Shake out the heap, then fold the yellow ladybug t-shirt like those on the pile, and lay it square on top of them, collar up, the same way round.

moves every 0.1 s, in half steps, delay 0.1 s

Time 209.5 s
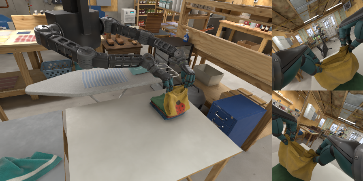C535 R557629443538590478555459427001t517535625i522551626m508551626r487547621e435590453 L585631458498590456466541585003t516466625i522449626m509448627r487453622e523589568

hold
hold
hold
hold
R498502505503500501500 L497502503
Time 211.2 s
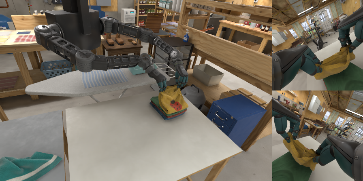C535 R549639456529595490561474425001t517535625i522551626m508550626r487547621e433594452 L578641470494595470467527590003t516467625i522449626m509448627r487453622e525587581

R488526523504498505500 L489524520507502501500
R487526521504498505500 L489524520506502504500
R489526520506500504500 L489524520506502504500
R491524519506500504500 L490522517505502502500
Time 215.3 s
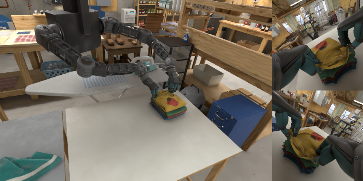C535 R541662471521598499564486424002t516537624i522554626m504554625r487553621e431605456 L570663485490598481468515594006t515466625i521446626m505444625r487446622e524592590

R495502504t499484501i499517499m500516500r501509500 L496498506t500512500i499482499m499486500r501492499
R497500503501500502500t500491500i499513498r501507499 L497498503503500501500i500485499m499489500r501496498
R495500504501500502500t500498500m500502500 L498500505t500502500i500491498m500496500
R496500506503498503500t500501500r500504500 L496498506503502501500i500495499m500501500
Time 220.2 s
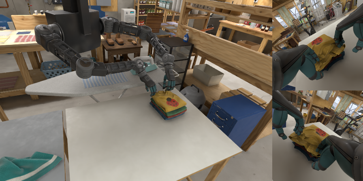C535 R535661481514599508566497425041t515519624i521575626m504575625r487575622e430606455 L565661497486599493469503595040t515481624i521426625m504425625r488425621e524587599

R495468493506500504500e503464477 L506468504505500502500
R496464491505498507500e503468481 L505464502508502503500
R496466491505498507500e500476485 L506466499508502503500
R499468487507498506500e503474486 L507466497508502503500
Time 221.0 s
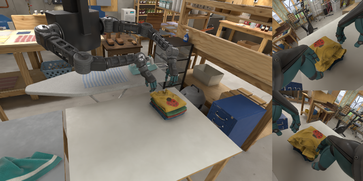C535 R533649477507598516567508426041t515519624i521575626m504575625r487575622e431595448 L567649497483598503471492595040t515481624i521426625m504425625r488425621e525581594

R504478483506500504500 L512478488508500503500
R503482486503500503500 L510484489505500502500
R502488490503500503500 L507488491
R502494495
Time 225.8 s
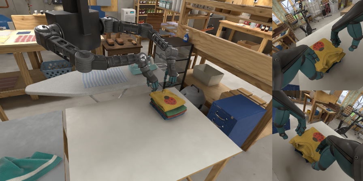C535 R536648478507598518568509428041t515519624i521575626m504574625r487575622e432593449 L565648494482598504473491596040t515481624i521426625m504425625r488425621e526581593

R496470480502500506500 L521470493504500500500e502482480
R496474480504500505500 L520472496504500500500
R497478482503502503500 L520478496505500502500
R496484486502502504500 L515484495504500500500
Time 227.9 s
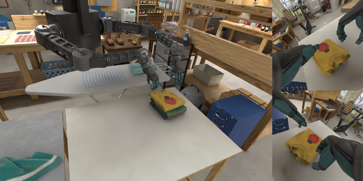C535 R535641472503598520567513427041t515519624i521575626m504574625r487575622e431590447 L571641493482598509473486595002t554404585i528369609m505406626r485391619e526578587

Lt485508503i500510505
Lt493504501i500505502
Lt497503502m500500494r500499494
Ri500501500 Lt500503502m500499495
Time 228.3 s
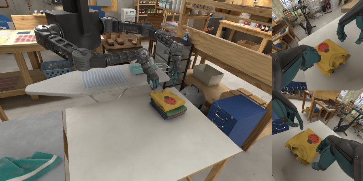C535 R535641472503598520567513427041t515519624i521575626m504574625r487575622e431590447 L571641493482598509473486595000t532420594i529390621m505461568r490462560e526578587

Rt515505501i501510500m500505501r500501500 Lt501502501
Rt541527493i502533495m500522503r499512501 Lt500501500m500499499
Rt551548477i504551485m500548498r498534499 Lt500500499
Rt536563461i505554474m501561485r496553487
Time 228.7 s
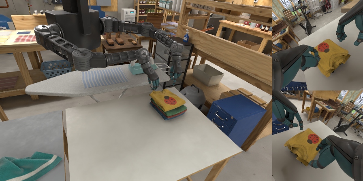C535 R535641472503598520567513427045t544532623i522596624m504589628r487583623e431590447 L571641493482598509473486595000t533422595i529390621m505460564r490462559e526578587

Rt501563454i503532481m501548480r496553477
Rt485542470i502513489r497534479
Rt490517487i501505494m500511491r499510492
Rt495502501i501500500m500498501r500498501
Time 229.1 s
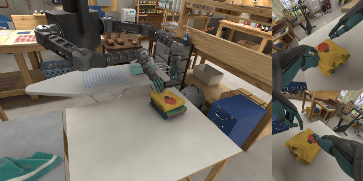C535 R535641472503598520567513427025t560602575i526639602m504646610r482642601e431590447 L571641493482598509473486595000t533422594i529390621m505460564r490462559e526578587

Rt497491511i502493507m500451519r502469518
Rt489485516i502478517m501403498r505420509
Rt480480515i502474518m501405457r507403468
Rt479485509m500445442r506432443
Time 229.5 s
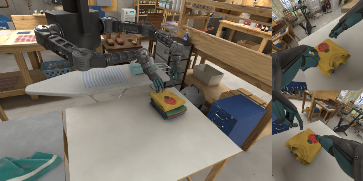C535 R535641472503598520567513427000t551591589i529626613m506571620r486581620e431590447 L571641493482598509473486595000t533422594i529390621m505460564r490462559e526578587

Rt485493502i500489506r503478449
Rt494497500
Rt499497502m500500493r500502493
R499500498t500497502i500499500m500501495r500500497
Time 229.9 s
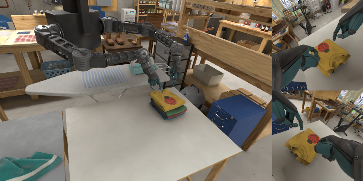C535 R535641472503598520567513427000t533581593i529611622m506539569r491537561e431590447 L571641493482598509473486595000t533422594i529390621m505460564r490462559e526578587

R497502493501500497500t500498501 L506500499497498499500
R492506486499498494500 L514502496497496499500
R487510475498498490500 L522506495495494498500
R483514466497496488500 L526510491494492496500
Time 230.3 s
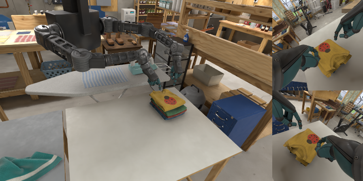C535 R534641470505598520568511428000t533578595i529610622m506540564r491537558e428591443 L573641492482598507471488595000t533422594i529390621m505460564r490462559e526579586

R482520458497496484500e459510455 L531514491491488495500
R481524456497496482500 L534518488491488493500
R481526456496496480500 L534520488491488493500
R483528460496494480500 L531522486491488493500
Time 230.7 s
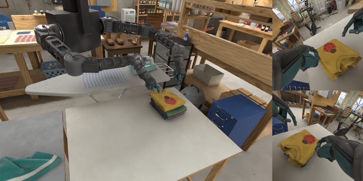C535 R531645462517597518571501429000t533578595i529610621m506540564r491537558e419594434 L580644490485599500463495593000t533422594i529390621m505460564r490462559e526581584

R486530462496494480500 L529524487489488494500
R492532466496496480500 L526526484488488492500
R498532470496496480500 L521528484488488492500
R501534471494496481500 L519528483491488493500
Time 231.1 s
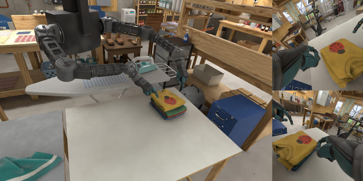C535 R529651454530594515572488432000t533578595i529610621m506540564r491537558e411600430 L585649486490599491456504590000t533422594i529390621m505460564r490462559e525585582

R502536475496498486500 L516532482494492496500
R508538477499498494500 L513534479
R510540478e503510507 L510540478
R511540480e508508509 L511542480
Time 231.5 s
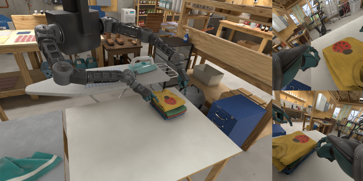C535 R530658449537592514572481433000t533578595i529610621m506540564r491537558e409604430 L588655483493599487452508587000t533422594i529390621m505460564r490462559e524589577

R510538483 L510542483
R510536487 L508538483500498500500
R507530491 L506530489
R507520495 L503522492
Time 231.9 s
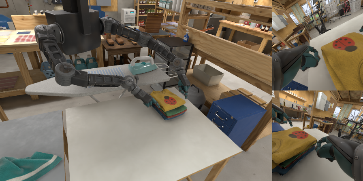C535 R532666445537592514572481433000t533578595i529610621m506540564r491537558e411606432 L590663479493599487451508587000t533422594i529390621m505460564r490462559e521594568

L503512497
hold
hold
hold
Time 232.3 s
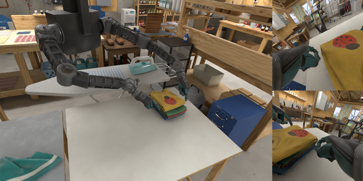C535 R533668445537592514572481434000t533578595i529610621m506540564r491537558e411607433 L591666478493599486451509587000t533422594i529390621m505460564r490462559e520596564

R503502501 L497498499
R507502501 L492500497
R511500504 L489500494
R513500505 L486500493
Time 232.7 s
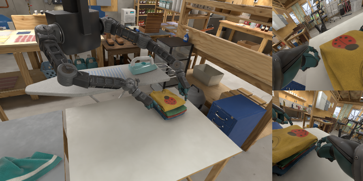C535 R534669445537592514572481433000t533578595i529610621m506540564r491537558e412607434 L589666477493599487451508587000t533422594i529390621m505460564r490462559e520596565

R515500504 L483498492
R515500504 L483500492499502498500e506490513
R515500504497500499500 L483500492
R512500503 L486500493
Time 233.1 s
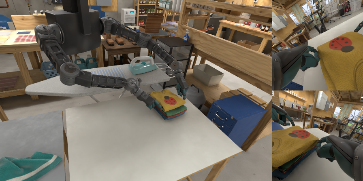C535 R537669446537592514572481434000t533578595i529610621m506540564r491537558e415607437 L586666475494599486452509587000t533422594i529390621m505460564r490462559e521594568

R510500502 L491500495
R509500500500502500500 L495500493
R510500498 L500500491
R510500493 L502500490
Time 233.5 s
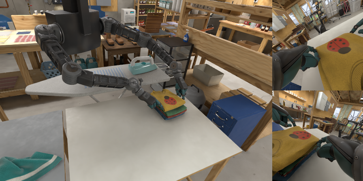C535 R539669446537592513572480433000t533578595i529610621m506540564r491537558e417607438 L585666474494599486452509587000t533422594i529390621m505460564r490462559e521594567

R508498488 L504500489
R506498489 L503500488
R504500489 L504500489
R504500494 L503500492
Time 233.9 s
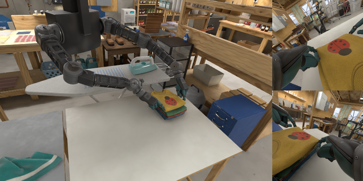C535 R541669444537592513572480433000t533578595i529610621m506540564r491537558e418607439 L586666472494599486452509587000t533422594i529390621m505460564r490462559e520595563

R503498497 L503500497
hold
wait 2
R503502501 L499502498
L497502497
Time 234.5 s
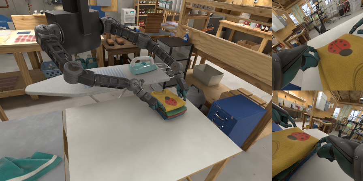C535 R541669443537592513572480433000t533578595i529610621m506540564r491537558e418607439 L586666472494599486452509587000t533422594i529390621m505460564r490462559e520595562

R506502504 L495504498498500501500
R505502502500498500500 L495504498
R506502504 L495504498498500501500
R504502500 L498502494498500501500
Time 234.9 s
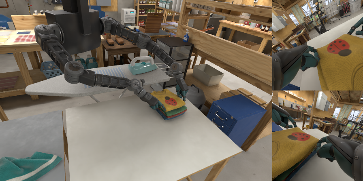C535 R542669444537592513572480434000t533578595i529610621m506540564r491537558e419607440 L585667471494599485452510587000t533422594i529390621m505460564r490462559e520596563

R506500498 L500502496
R507500495 L502502495
R506498493 L503500492
R507500491 L504500489
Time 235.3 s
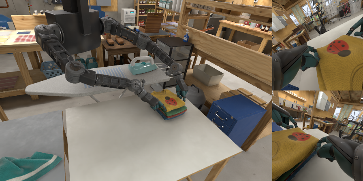C535 R543669444537592513572480434000t533578595i529610621m506540564r491537558e420607441 L585667470493599485452510587000t533422594i529390621m505460564r490462559e519596561

R506500489 L506500489
R506500489e507490501 L506500489
R504500489 L505500491
R503498492 L501500493
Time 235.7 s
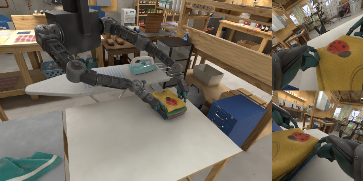C535 R544669441537592513572480434000t533578595i529610622m506540564r491537558e422605442 L586667468493599485452510587000t533422594i529391621m505460564r490462559e516597555

R501500497
hold
L502500499
hold
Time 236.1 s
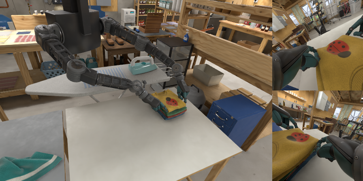C535 R545669441537592513572480434000t533578595i529610622m506540564r491537558e422605442 L586667467493599485452510587000t533422594i529391621m505460564r490462559e516597554

hold
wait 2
R501500497 L502500499500498500500
R502500495 L501500497
R501500493 L500498496502496499500
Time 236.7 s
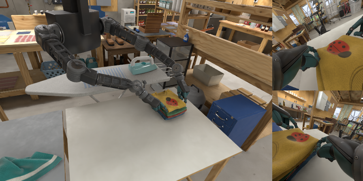C535 R545669440537592513572480434000t533578595i529610622m506540564r491537558e422605442 L587667467493599485451510587000t533422594i529391621m505460564r490462559e516597553

R499500494500502500500 L500498496501494497500
R495500493 L504500498501494497500
R491500495 L506502504501496497500
R486500493 L507500506500496496500
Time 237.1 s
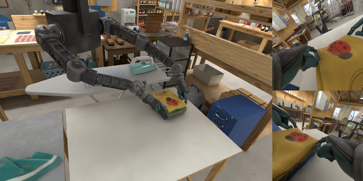C535 R544669439537592513572480433000t533578595i529610622m506540564r491537558e421605441 L587667467495599485448510585000t533422594i529391621m505460564r490462559e516597554

R483500492 L508498509500494496500
R485500496 L509500511
R488498497 L508498509499496498500
R489496496 L507498506500498500500
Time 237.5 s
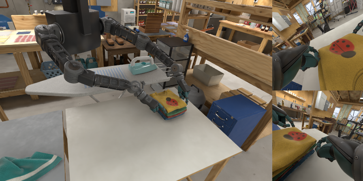C535 R541669438537592513572480433000t533578595i529610621m506540564r491537558e418605438 L589667469498599485446511583000t533422594i529390621m505460564r490462559e518596558

R488496497 L508496508
R488496497 L507494510503500501500
R488494498 L505494511
R490494502 L504492509
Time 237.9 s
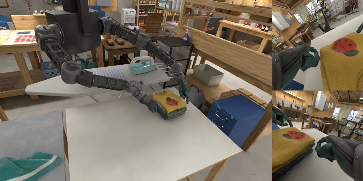C535 R539668437537592513572480433000t533578595i529610621m506540564r491537558e416605436 L590666470498599486445511583000t533422594i529390621m505460564r490462559e518596558

R491494500 L504492509
R493496499 L503492507
R496496502
R498498501 L501498502
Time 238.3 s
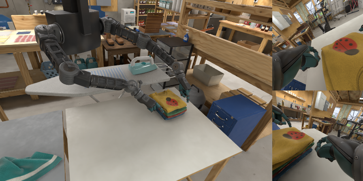C535 R537667437537592513572480433000t533578595i529610621m506540564r491537558e414605434 L591665472498599486445510583000t533422594i529390621m505460564r490462559e519595561

hold
hold
hold
R496492502501500502500 L500492504501502502500
R492484506 L500484509
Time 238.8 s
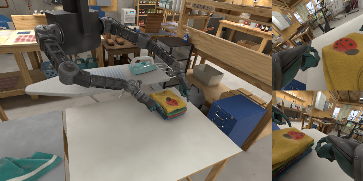C535 R537667437537592513572481433000t533578595i529610621m506540564r491537558e414605434 L591664472497599487446510583000t533422594i529390621m505460564r490462559e520594561

R489474509500500504500 L500474515503504501500
R487468514501500506500 L497468519503504503500
R486458519501500506500e497472484 L497460523503506503500e518468536
R485454522501500508500 L493456525503506503500
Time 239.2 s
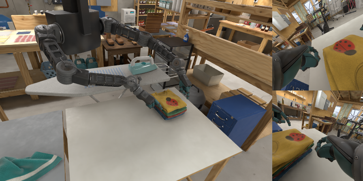C535 R534660440534593513572483433000t533578595i529610621m506540564r491537558e412601431 L591658476496599488448508585000t533422594i529390621m505460564r490462559e523590567

R487456525501500508500 L492458527503506503500
R489460529502500510500 L490460526504506505500
R491460530503502512500 L488464527505510507500
R495460533504504514500 L488462523507512506500
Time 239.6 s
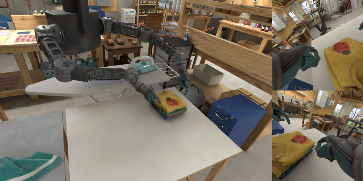C535 R531651446527595514573489432000t533578595i529610621m506540564r491537558e413597429 L588649482493599492452504588000t533422594i529390621m505460564r490462559e525584575

R498462536505504515500 L485466522508512508500
R500464539505504515500 L481468521508512508500
R501466539503504516500 L476470521508512508500
R506466543505504515500e536470524 L476470519509514507500
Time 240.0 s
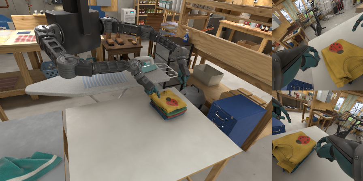C535 R530644454517597516571499430000t533578595i529610621m506540564r491537558e418592432 L585643487487599498460497592000t533422594i529390621m505460564r490462559e526581579

R508470544505504517500 L473472518509514507500
R511470545505504515500 L472474516508512508500
R511476545505504515500 L471480515508510508500
R511480541504504514500 L473484514507510506500
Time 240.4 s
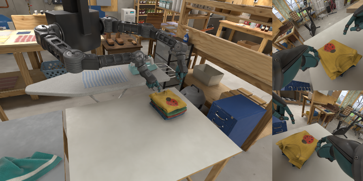C535 R532638464507598520569510428000t533578595i529610621m506540564r491537558e426587439 L579638490483598505468489594000t533422594i529390621m505460564r490462559e526578581

R511484530502502510500 L480488509506508504500
R508488523502502506500 L485492506503506503500
L490496502
hold
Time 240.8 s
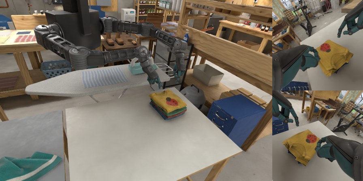C535 R533636469502598521567514427000t533578595i529610621m506540564r491537558e429586443 L575636492481598509473486595000t533422594i529390621m505460564r490462559e526577583

R500500500
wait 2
Lt500507508i498500501m500501504r500501501
Lt497529525i496501502m500500524r500504514
Lt491557531i494503502m499474552r499491546
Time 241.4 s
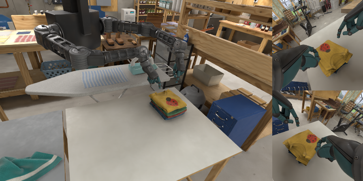C535 R533636469502598521567514427000t533578595i529610621m506540564r491537558e430586443 L575636492481598509473486595000t532430604i527390622m505462571r490464562e526577583

Lt487572522i494504502m499441554r497453561
Lt486560506m499443534r498435546
Lt490538497m500463509r499447517
Lt495518496m500481500r499475500
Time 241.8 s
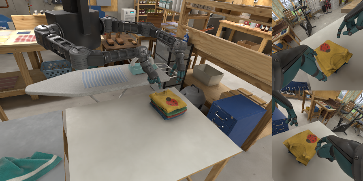C535 R533636469502598521567514427000t533578595i529610621m506540564r491537558e430586443 L575636492481598509473486595085t519500626i522393624m504407626r488414624e526577583

Lt498508498r500486498
hold
Rt500493508i499500501m500499504r500500501 Lr500494499
Rt497473523i496498502m500500524r500495512
